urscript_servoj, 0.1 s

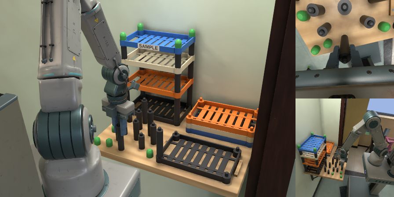R joints -28 33 -22 133 35 21 -9, 393 55 841, 0 0 -100, -27 -96 0, 22. Torso joints 523. Base. Camera -438 -396 1473, 81 33 -47, 37 -93 -3
servoj([-0.4825, 0.5783, -0.3756, 2.3220, 0.6188, 0.3628, -0.1544])
rq_move(204)
set_torso([0.523])
set_base([0.000, 0.000, 0.0000])

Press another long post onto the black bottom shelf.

servoj([-0.4933, 0.5663, -0.3889, 2.3251, 0.6094, 0.3728, -0.1464])
rq_move(255)
set_base([0.000, 0.000, 0.0006])
